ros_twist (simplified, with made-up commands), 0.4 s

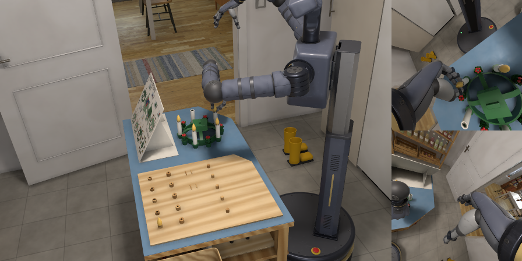R 481 -167 480, 0 0 -100, 100 0 0, 96, tips 15 -12 123, 21 106 124, 4 106 125, -13 107 122, -28 104 102. L 493 36 123, 36 25 -90, 74 52 44, 13, tips 16 -32 124, 24 -61 126, 6 -60 125, -10 -43 56, -22 -42 51. Base. Camera -154 1746 1161, 35 -77 -54, -93 -36 -8

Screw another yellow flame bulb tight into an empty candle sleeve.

right_twist: {linear: {x: 0.000, y: 0.000, z: 0.000}, angular: {x: 0.00, y: 0.00, z: 0.00}}
right_gripper: {position: 0.096}
right_thumb: {thumb_x: 0.000, thumb_y: 0.000, thumb_z: 0.000}
right_index: {index_x: 0.000, index_y: 0.000, index_z: 0.000}
right_middle: {middle_x: 0.000, middle_y: 0.000, middle_z: 0.000}
right_ring: {ring_x: 0.000, ring_y: 0.000, ring_z: 0.000}
right_little: {little_x: 0.000, little_y: 0.000, little_z: 0.000}
left_twist: {linear: {x: 0.001, y: 0.004, z: -0.001}, angular: {x: 0.02, y: 0.00, z: -2.11}}
left_gripper: {position: 0.000}
left_thumb: {thumb_x: 0.000, thumb_y: 0.000, thumb_z: 0.000}
left_index: {index_x: 0.000, index_y: 0.000, index_z: 0.000}
left_middle: {middle_x: 0.000, middle_y: 0.000, middle_z: 0.000}
left_ring: {ring_x: 0.000, ring_y: 0.000, ring_z: 0.000}
left_little: {little_x: 0.000, little_y: 0.000, little_z: 0.000}
cmd_vel: {linear: {x: 0.000, y: 0.000}, angular: {z: 0.000}}
